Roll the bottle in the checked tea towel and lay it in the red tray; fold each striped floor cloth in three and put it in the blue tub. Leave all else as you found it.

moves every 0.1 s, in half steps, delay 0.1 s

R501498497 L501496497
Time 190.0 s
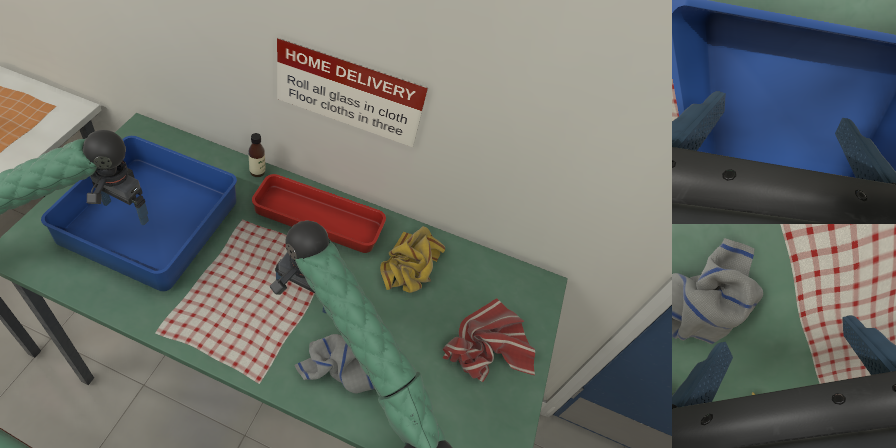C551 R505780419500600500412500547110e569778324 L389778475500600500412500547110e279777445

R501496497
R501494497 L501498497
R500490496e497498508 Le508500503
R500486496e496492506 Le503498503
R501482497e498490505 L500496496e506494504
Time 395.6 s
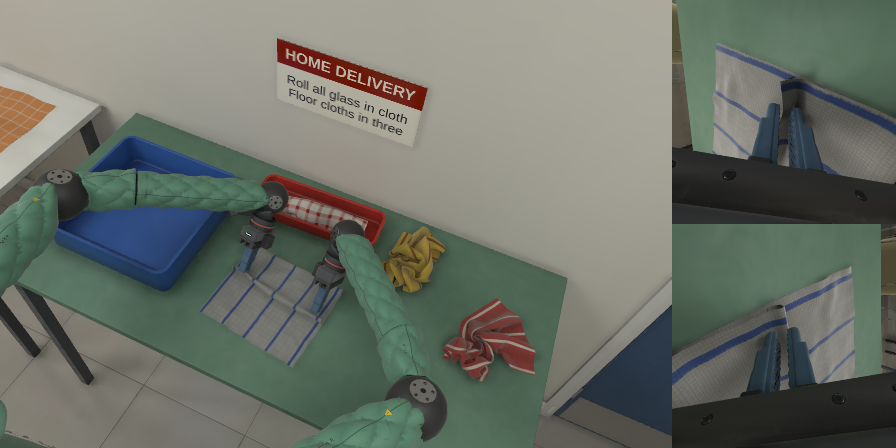C551 R513817431468576444461435434015e556746340 L463817461468576444539564566005e362743455

R495486493 L495488493
R497482497504500499500 L497484497504500499500
R499476503510500494500 L499476503509500494500e507484502
R501470508514500492505 L502468506514500492504
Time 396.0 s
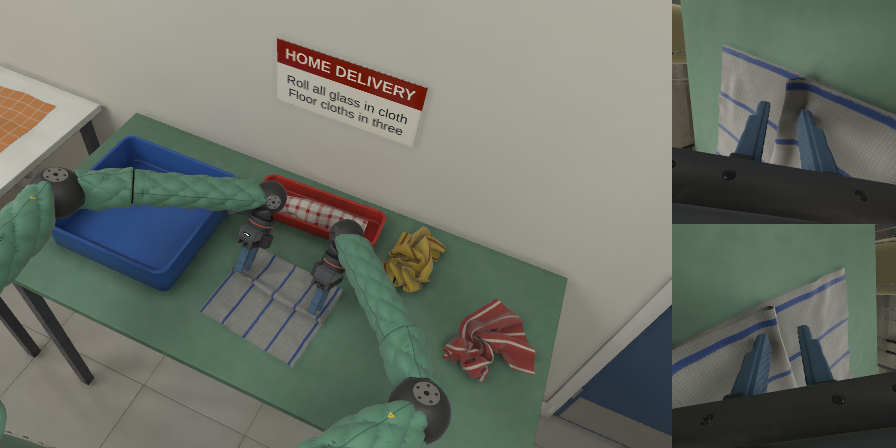C551 R512815431468578446461437433028e558745339 L462815460469578445539563567029e360742455

R504460511516500492500 L504458511518500491500
R505456513513500490500 L503458514516500492500
R506460515512500493500 L504462516510500494500
R503472512509500494500 L504472511507500495500
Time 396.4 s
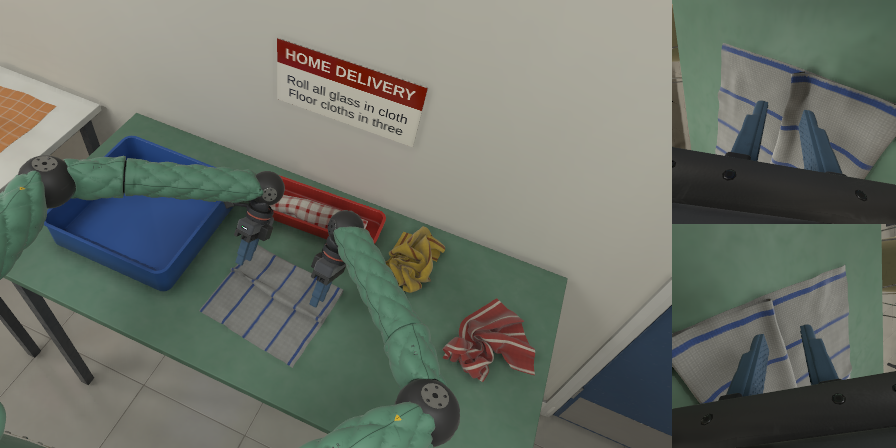C551 R513807433474585454457447427033e560740337 L464807462474585455543552574033e357735457

R501486504 L502486506503500497500
hold
hold
R497496499
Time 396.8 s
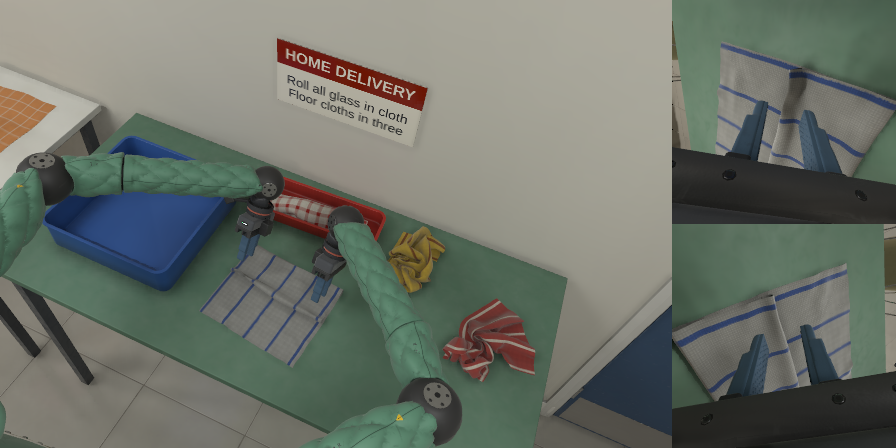C551 R514805435475587457456450425033e561738336 L464805464475586456543550575033e356733457

L497494497502498499500
R495494498504504499500e495498509 L496492495503496497500
R493490494507512497500 L494490491505490496503
R490484491512520497500 L490486487510480492500e475496503
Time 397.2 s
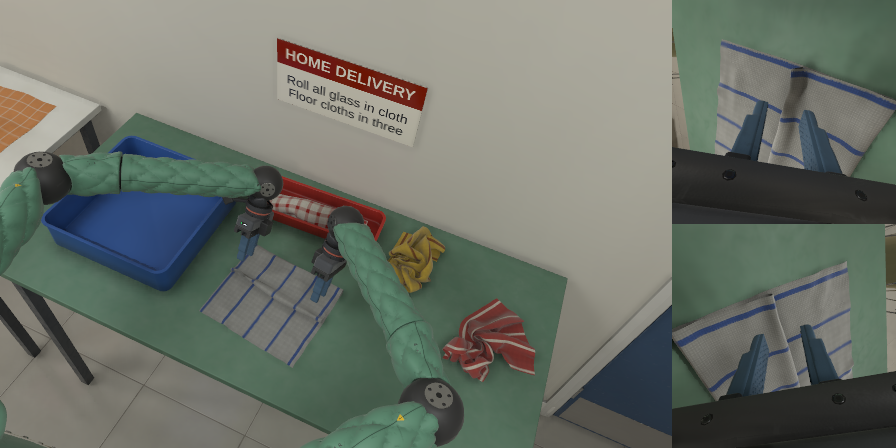C551 R514804434475587459454452426033e561737336 L464804463477587457542549576033e355732457

R489482489516526496500 L491482482513474489500
R487482488517528495500 L488482481512472487500
R487484488517528495503 L490486480512472487500
R489488487517528495500 L489488483513472489500
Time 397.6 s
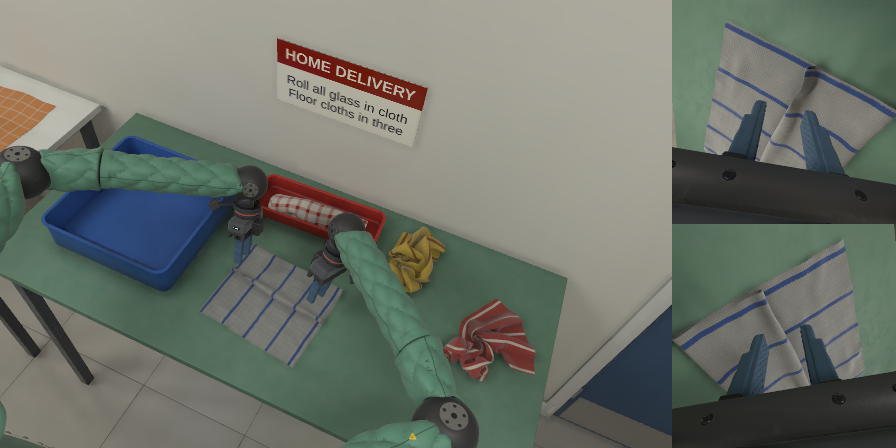C551 R512801432471592474439462431033e566736327 L462801460492592462530538587036e344730459

R489490487517528495500 L489488483513472489500
R489490487516528496500 L489490483512472487500
R488490485516528496500e512498470 L490490480512472487500e463500499
R488490485517528495500 L488492481513472489500e467496498
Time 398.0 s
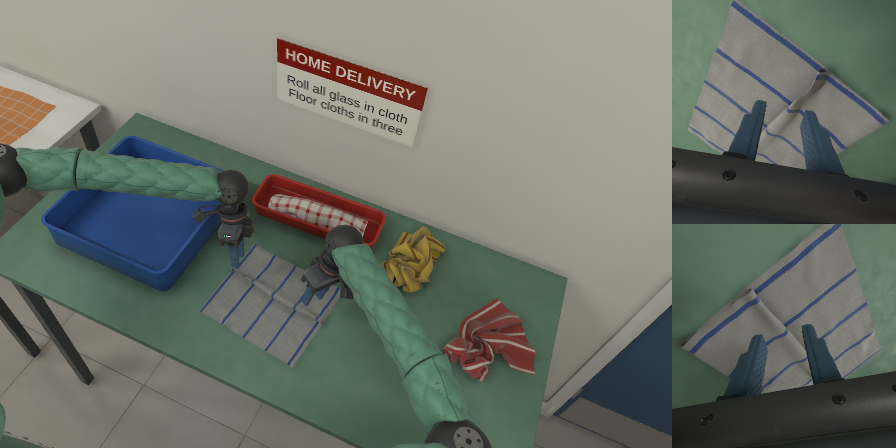C551 R510800430471595492424472441036e571736317 L461800456508595471514527595036e332729459

R490492485517528495500 L488492481513472489500
R489494483517528495500 L490494480512472487500
R489494483517528493500 L489494483512472487500
R489496483517528493500 L488496481513472489500
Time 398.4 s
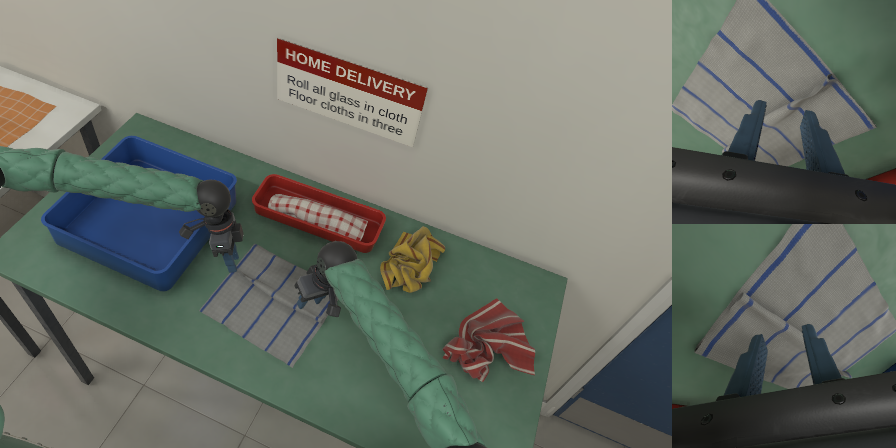C551 R508799426476596510412482456036e574735307 L459798452521596484495518598036e322728458

R486496482517528495500 L488496481513472489500
R488496481517528495500 L487498479513472489500
R487498479516528496500 L487500477513472489500e481500497
R488502475515528494500 L486502475513472489500e486502497
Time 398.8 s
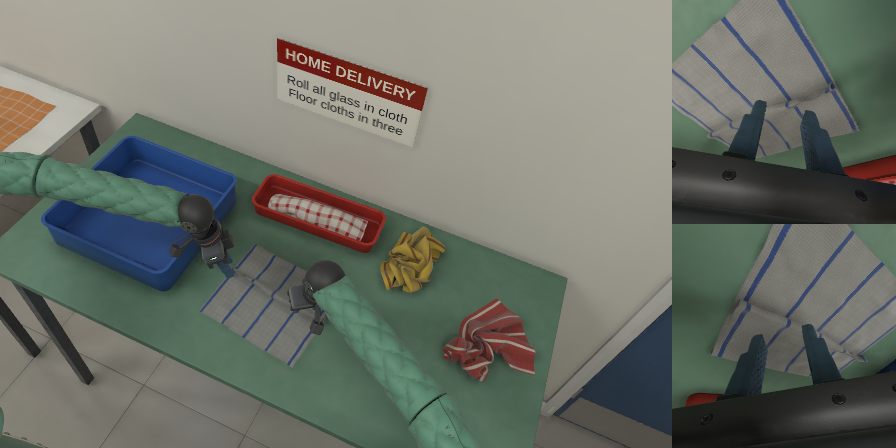C551 R505798423484595526404491474036e576736299 L456799448531595499476509597036e315728457

R486504471517528493500 L483502474513472489500
R485506467517528493500 L483506472513472489500
R480508465516528496500e502512482 L482508471513472489500
R482510464516528496500 L481512469513472489500
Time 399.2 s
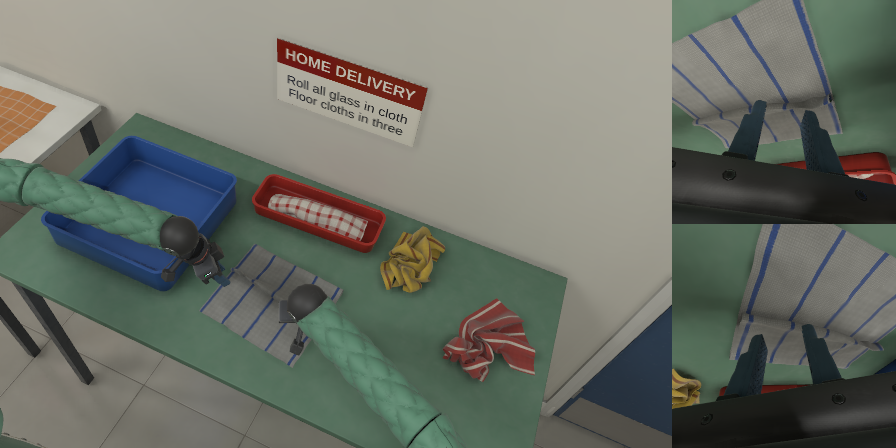C551 R503800416495592540400497494036e578738292 L453800443538591515457503590036e310728456

R483512464515528494500 L481514469513470489500
R482514464515528494500 L482514471513472489500
R482516466517530493500 L480516471513472489500
R485516467517528493500 L482516475513472490500
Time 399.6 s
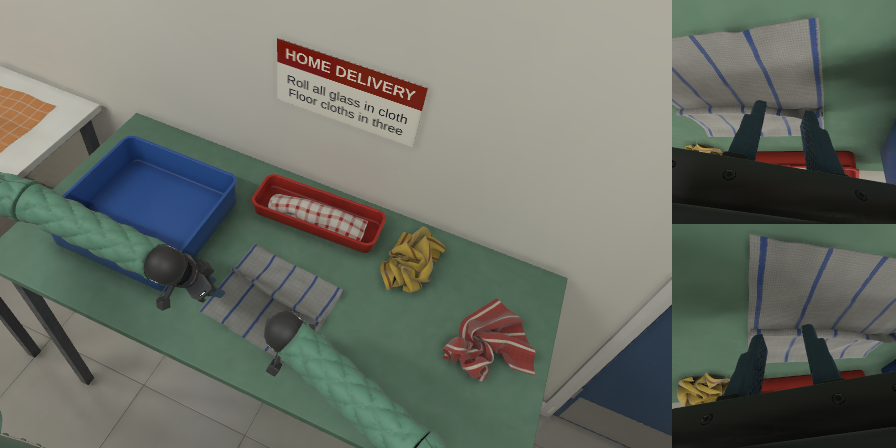C551 R499803409508586550401500515036e578742288 L450803436540586532438500579036e308735455

R486518469515528494500 L484518476513470490500e514542499
R489518472516528496500 L485520478513470489500e518542497
R492518480517528495500 L487520484513472489500e520542496
R493518483517528493500 L489518489513472489500
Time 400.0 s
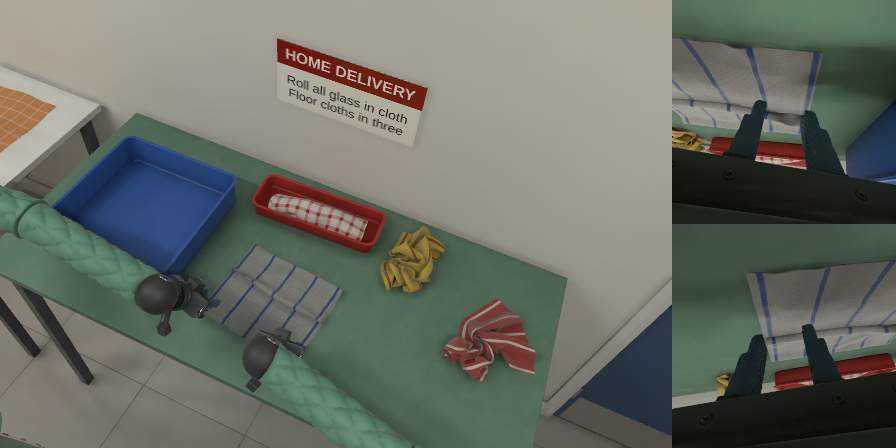C551 R497807403522579557407500536036e576749287 L446808432538579548423499563036e310744454

R496520489515524494500 L491520495512476491500
R498524494511516496500 L495524498510484492500
R499528496507508495500e490522513 L497528497507492495500
R497530499e493516509 L497532499506498498500
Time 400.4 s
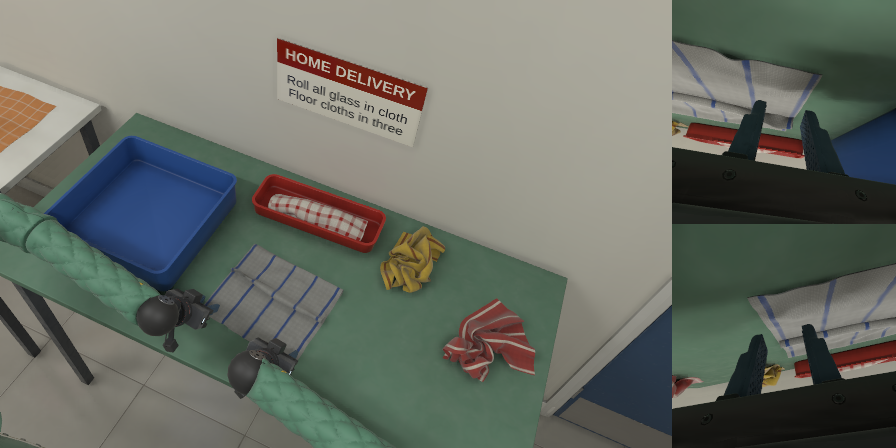C551 R497813401534573560413500550036e574757288 L445813431535572559414500551036e314753452

R497528499504500499500e494516502 L498528501
R499522498504500499500 L497520499504500499500
R499512498 L497512497
hold
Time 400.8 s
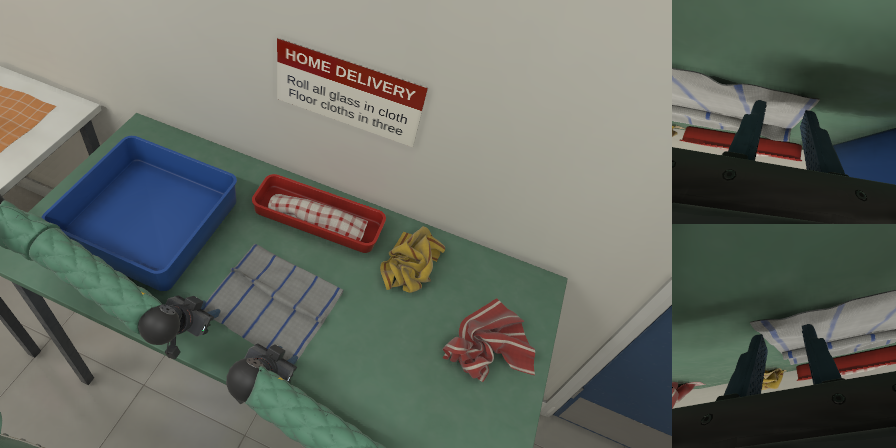C551 R497818401535571561413500550036e573761288 L445819431536570561414500551036e314757451

hold
R497498499
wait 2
R497498499 L499500498
R497502499 L499502498
R499504498 L498506501
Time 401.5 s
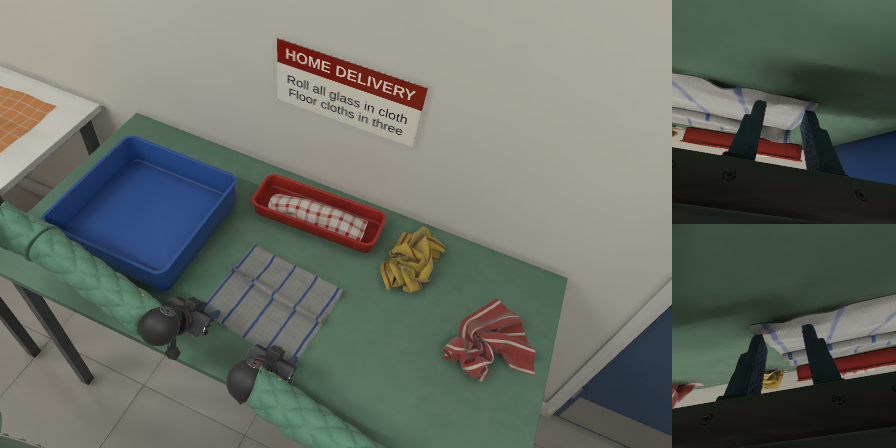C551 R497819401535571561413500550036e573761288 L445819431536570561414500551036e314758451

R499506498 L498506501499500498500
R497504499 L499506498e503498501
R497502499 Le505496502
L497502499
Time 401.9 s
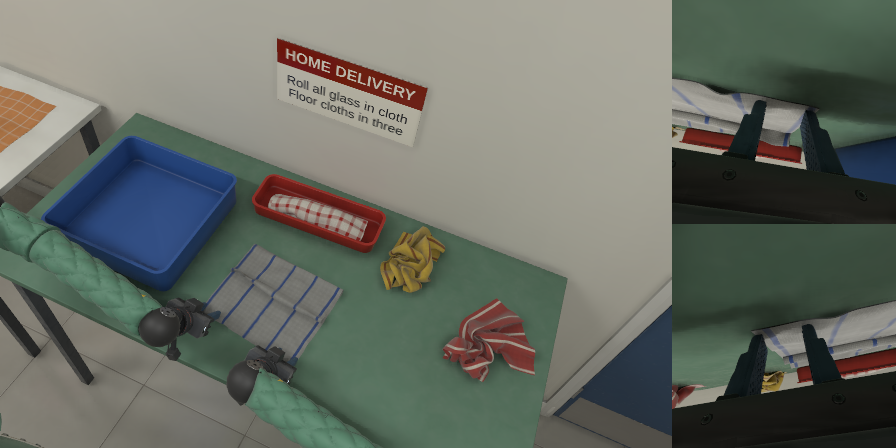C551 R497820401535571561413500550036e573762288 L445820431536570561414500551036e314758451

L498502501498500501500
hold
hold
R496500501500502500496 L499502498500498500497
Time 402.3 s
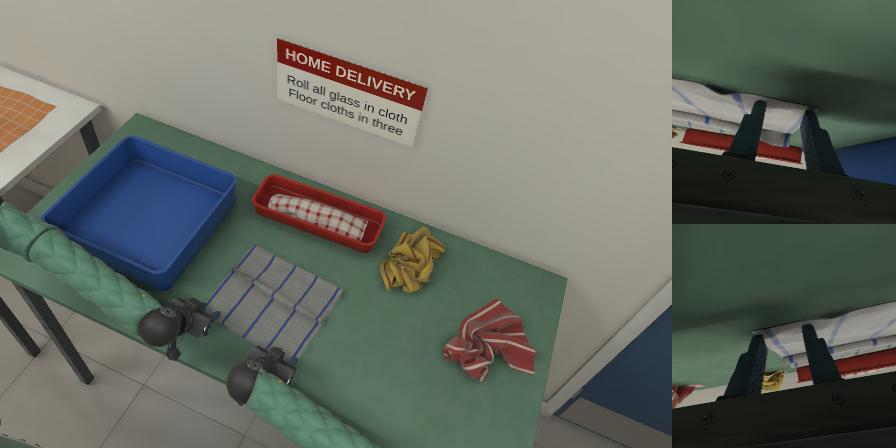C551 R497820401535571561413500550036e572762288 L445821431536571561414501551036e314758451

R494500502500502500493 L501502497500498500504
R494502502 L503502497500500500504
R494502502499500498494 L505502496498500501504
R493500503 L505502496
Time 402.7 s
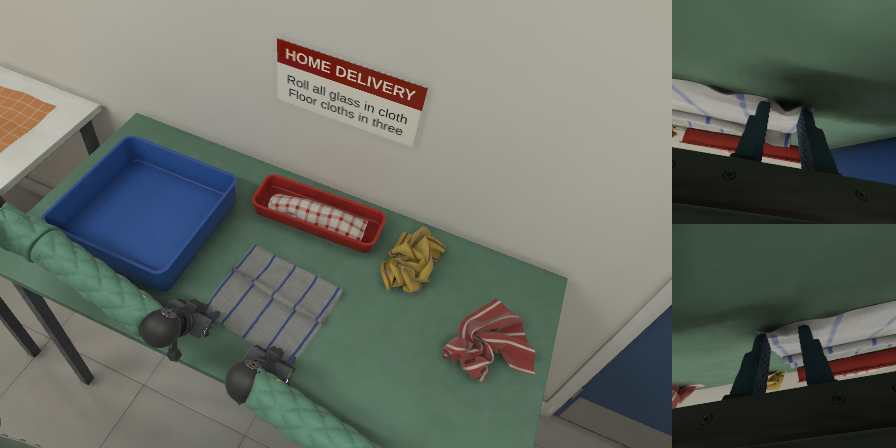C551 R496820401536570561414500551023e572763289 L446821430536570561414500550024e315758451

R493502503498498501496 L503502497500500500495
R493502503 L503502497
R492502501500500500495 L505502496498500501496
R493502503 L505502496
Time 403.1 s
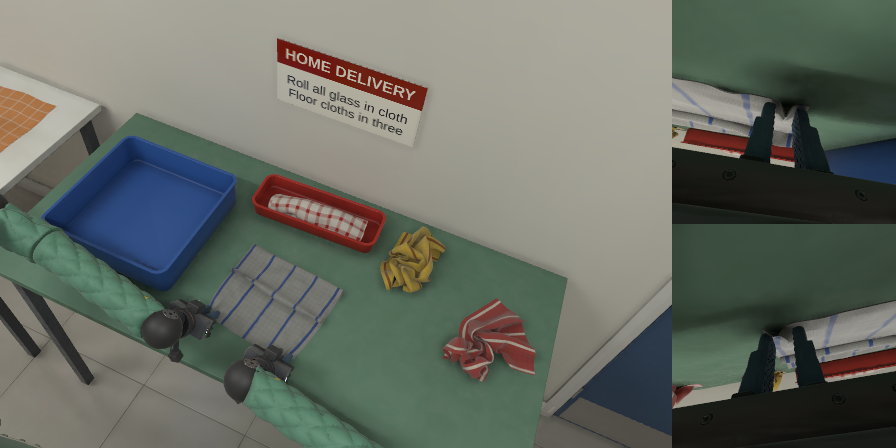C551 R495820402536570561414500550014e572763290 L447821430536570561414500550015e317759451

R493502503498500501496 L503502497500500500495
R493502503 L503502497
R493502503498500501497 L503502497500500500497
R494502502500500500500 L503502497
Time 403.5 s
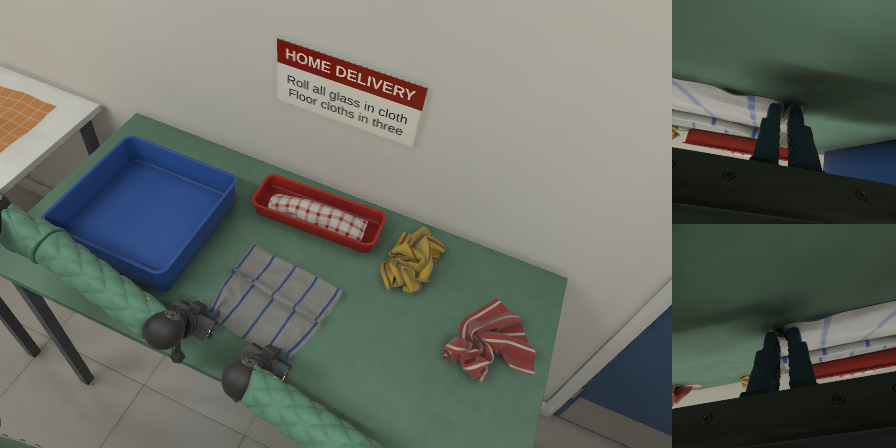C551 R494820403536571561414500551003e571764291 L448821429536570561414500550003e318759451

R494502502500500500504 L503502497498500501505
hold
hold
R497502499500500500497 L499502498500500500497
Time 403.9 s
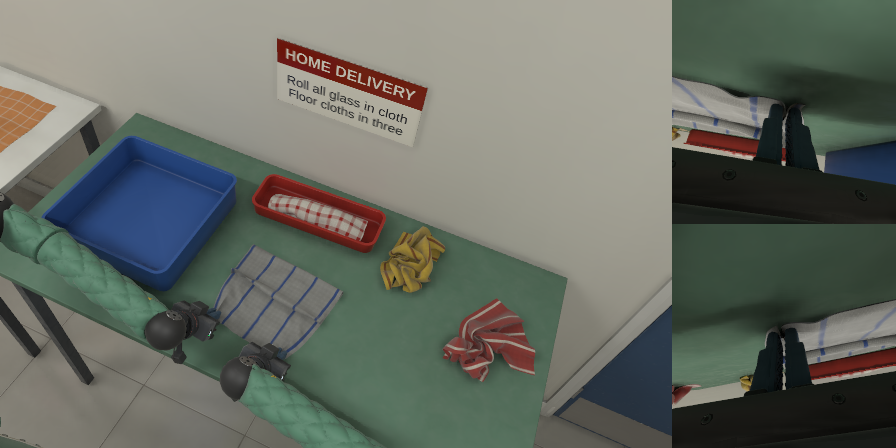C551 R493820403536570561414500551005e571764292 L449821429536571561414500550006e319759451

hold
hold
hold
L497502499
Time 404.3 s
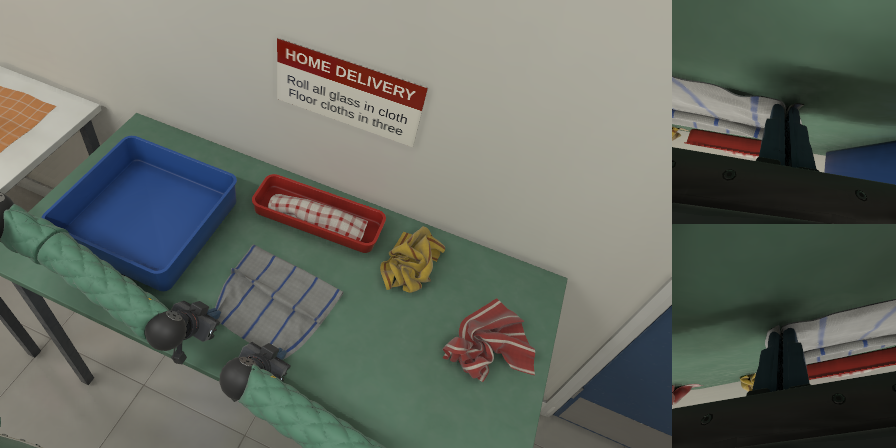C551 R493820403536570562414500551002e571764292 L449821429536570561414500550002e319759451

R497502499498500501504
L497502499498500501504
hold
hold
L497502499500500500500
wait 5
R498496501496498501500 L497498499496500501500
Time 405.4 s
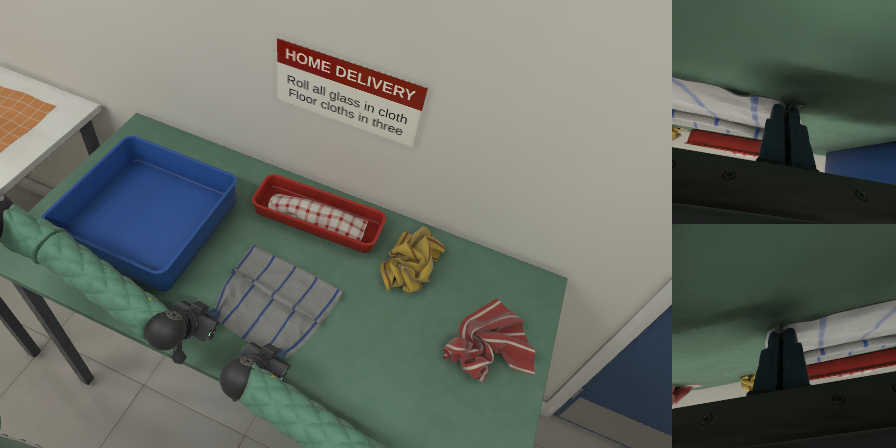C551 R493820403536570561414500551002e571764292 L449821429536570561414500551002e319759451

R498490501493498503500 L498492501493500505500
R501478504488500507500e504476516 L501478504488500507500
R502468506482500509500e507466519 L502466506482500509500
R504460509477500513500e506464521 L503460507479500513500
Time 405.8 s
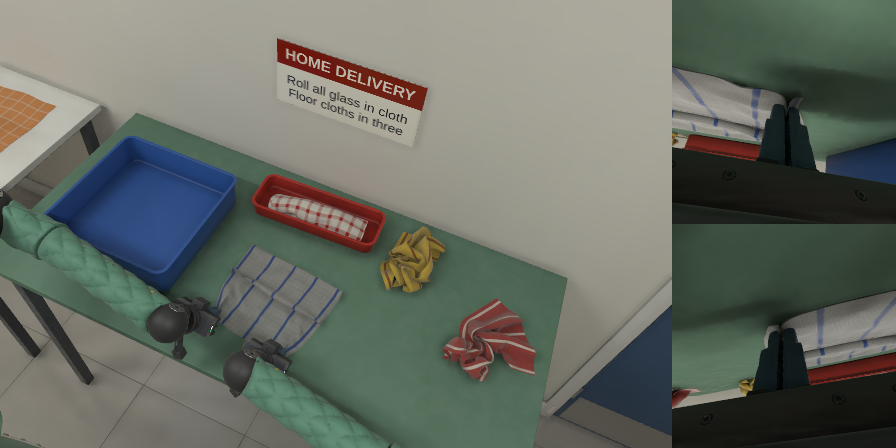C551 R494818404533576557414500550002e572762293 L449818430533576556414500551002e319757452

R504458511475500514500e505464524 L504460511475500514500
R508458514475500514500 L508458514475500514500
R508456516477500513500 L509458518477500513500
R510458520479500513500 L510458520479500513500e517464510
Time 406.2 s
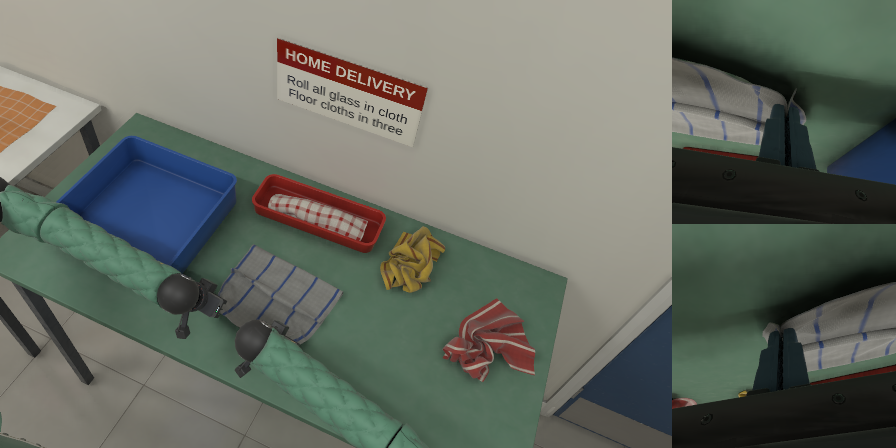C551 R495810407525587542414500550002e573754297 L451810433525587542414500551002e320749454

R511460523480500510500 L511458523479500513500e519466510
R513462527480500510500 L512462525479500513500e518474508
R513466527479500513500 L515466526480500510500e524480506
R515470528479500513500 L515472528480500510500e526484505
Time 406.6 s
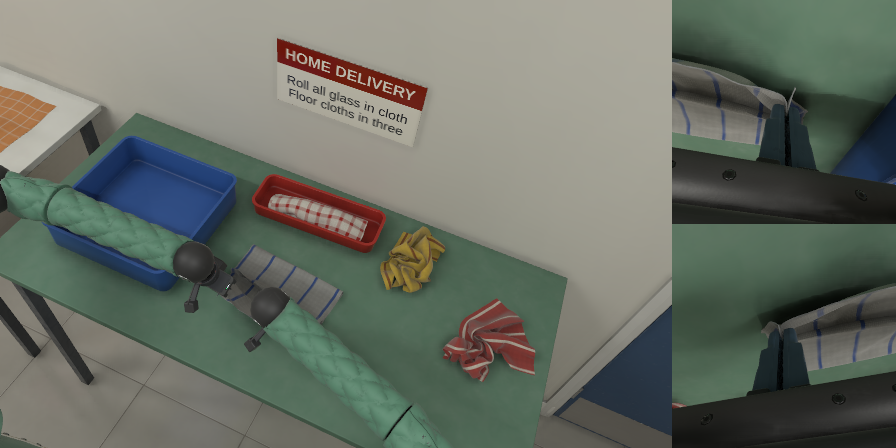C551 R498802412517594529414500550002e573748302 L454802438517595528414500551002e323742456

R516476530479500513500 L517476532479500513500e530488505
R517480532480500510500 L517480532479500513500e532492505
R518480536480500510500 L518482534480500510500e536496503
R519482538479500513500 L519484538480500510500e542496503
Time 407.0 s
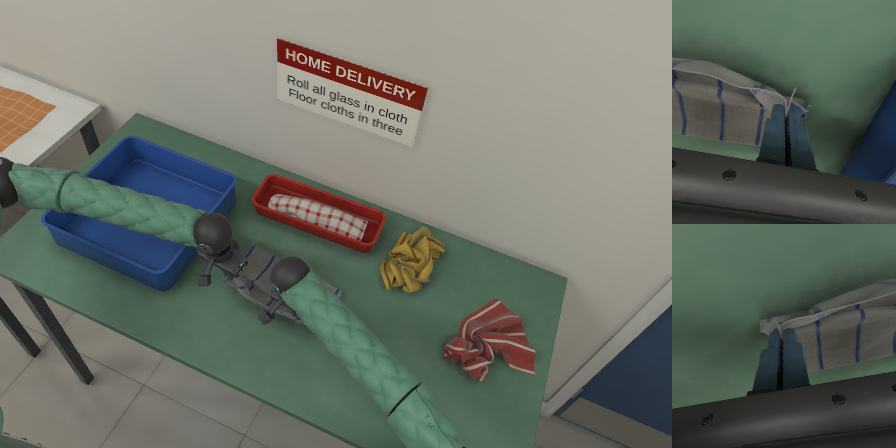C551 R503797419508599514414500550002e572744308 L458797445508599513414500551002e328738457

R519488538479500513500 L519488538479500513500
R518494536481500512500 L518492536479500513500
R519496538478500511500 L521496537481500512500
R521502537478500511500 L519504538481500512500
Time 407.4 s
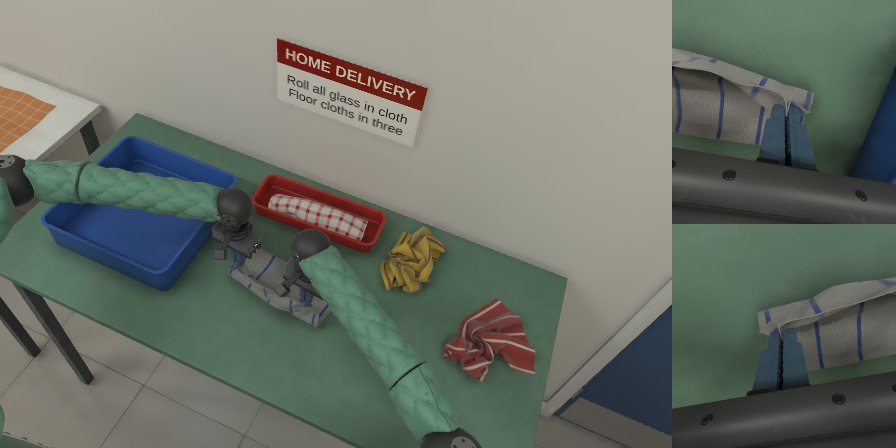C551 R507796427498600498414499550002e570743316 L463796453499600497414501551002e336737458

R519506538478500511500 L519508538479500513500
R520510535481500512500e471508557 L519510538479500513500
R518512536481500512500e469506557 L518510536481500512500
R517514532478502511500 L519514531481500512500
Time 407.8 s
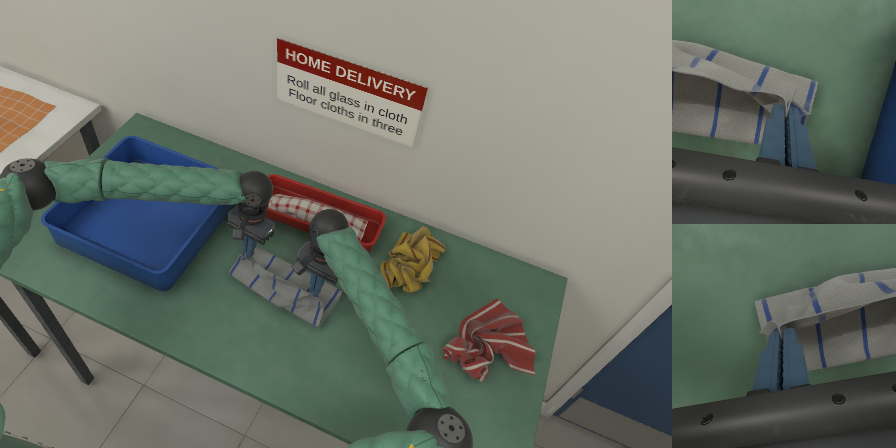C551 R512798435489598482414500550002e565744326 L468798462490598482414500551002e346738457

R516518530478500511500 L516518530478500511500
R515524528481500512500 L513526527478500511500
R513530527481500512500 L513530527481500512500
R511532523478500511500e455508565 L514532525481500512500
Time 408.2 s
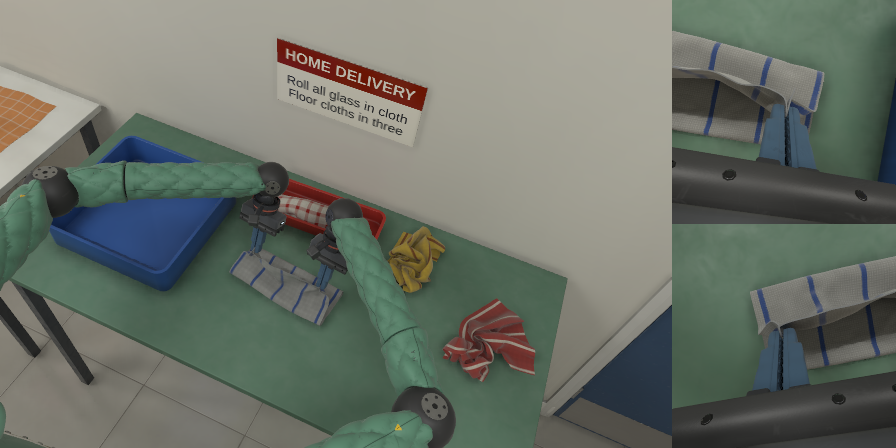C551 R516803442480592467414499551002e559746336 L472803468481592466414501550002e357742456

R511532522477500511500e452490570 L513530523479500513500e586520479
R510528520475500514500e446488577 L509532518476500516500e596512475
R508528516474500515500e438496578 L506530515474500517500e606506473
R505524513475500514500e436500579 L504526511475500514500e604504470
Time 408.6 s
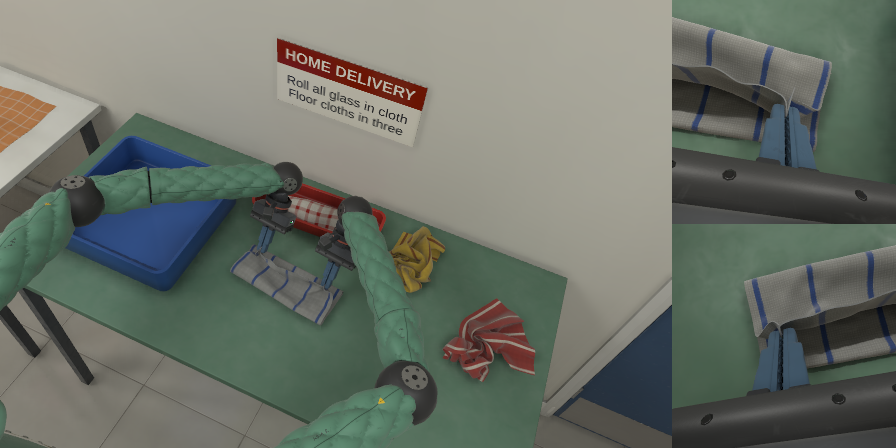C551 R519810447471582451414500551002e552745347 L475811473472582451414500550002e371745453

R503522507478500511500e437502570 L504520509479500513500e601506467
R501514504484500508500e445504558 L501512504484500508500e586512466
R499506503491500506500e455506544 L498506501491500506500
R496500500496500501500 L496502500497500503500
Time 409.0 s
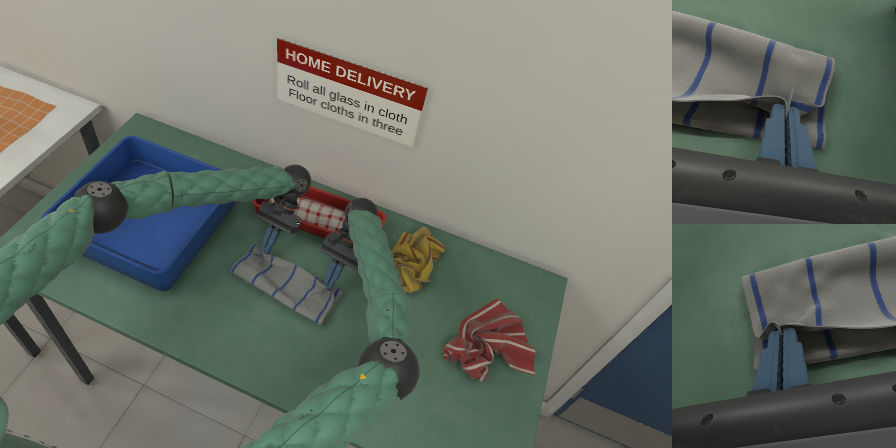C551 R520815449464571440414499551002e544743357 L476815475466572439413501550002e385744448

hold
L497498497
hold
hold
hold
